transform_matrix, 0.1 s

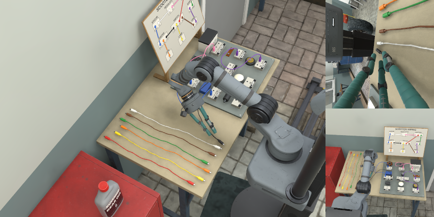R 399 -12 32, -77 24 -59, 53 75 -40, 24. Base. Camera 2 911 1653, 34 -46 -82, -85 -52 -6
matrix: -0.345 0.532 -0.773 0.399 0.623 0.746 0.236 -0.012 0.702 -0.400 -0.589 0.032; gripper: 0.024
base: 0.000 0.000 0.000

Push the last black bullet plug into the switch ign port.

matrix: -0.347 0.533 -0.772 0.391 0.622 0.746 0.236 -0.010 0.702 -0.398 -0.591 0.030
